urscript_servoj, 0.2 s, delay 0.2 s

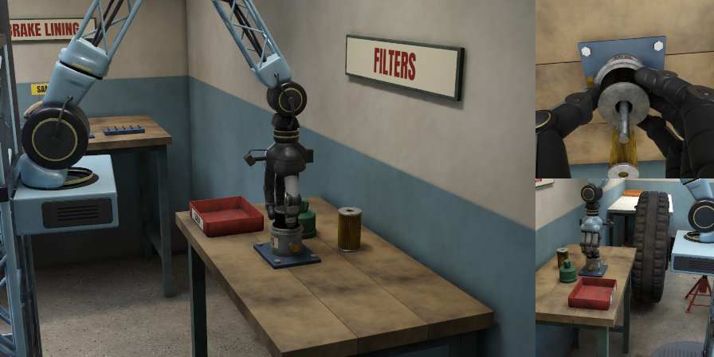R joints 2 24 0 126 1 30 -91, 571 -20 111, 0 0 -100, 3 100 0, 53, tips 0 -40 176, 30 20 178, 0 36 178, -30 21 178. Torso joints 488. Camera 138 -1504 616, 24 93 -26, 97 -25 0
servoj([0.0385, 0.4211, -0.0038, 2.1978, 0.0117, 0.5201, -1.5934])
rq_move(166)
set_thumb([0.000, -0.040, 0.176])
set_index([0.030, 0.020, 0.178])
set_middle([0.000, 0.036, 0.178])
set_ring([-0.030, 0.021, 0.178])
set_torso([0.488])

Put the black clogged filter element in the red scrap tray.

servoj([0.0383, 0.4096, -0.0037, 2.1964, 0.0109, 0.5326, -1.5923])
rq_move(192)
set_thumb([0.000, -0.030, 0.174])
set_index([0.030, 0.014, 0.176])
set_middle([0.000, 0.031, 0.177])
set_ring([-0.030, 0.014, 0.176])
